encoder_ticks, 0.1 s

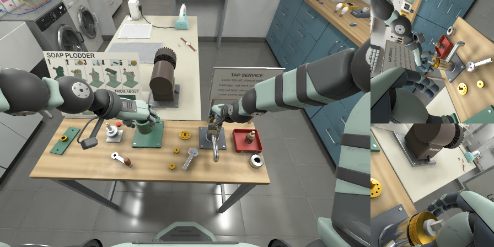R joints 135 11 20 114 13 14 -15, 525 -120 120, 0 2 -100, 97 24 1, 60, tips 13 3 105, 20 75 105, 5 76 105, -9 34 53. L joints 169 27 12 132 -4 -15 -79, 415 129 260, 28 7 -96, -24 97 0, 40, tips 13 -13 105, 20 -65 105, 5 -66 105, -8 -33 55. Torso joints 820. Base. Head 0 53. Camera 128 1 645, 60 0 -80, 0 -100 0
3583,2169,2280,3346,2195,2202,1881,60,13,3,105,20,75,105,5,76,105,-9,34,53,3969,2350,2181,3552,2004,1874,1148,40,13,-13,105,20,-65,105,5,-66,105,-8,-33,55,820,0,0,2048,2048,2652

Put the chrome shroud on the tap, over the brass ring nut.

3600,2170,2283,3352,2199,2191,1885,58,12,3,105,20,75,106,5,75,106,-9,34,55,3970,2350,2181,3553,2004,1875,1148,41,12,-12,105,20,-65,105,5,-66,105,-8,-34,55,820,0,0,2048,2048,2652
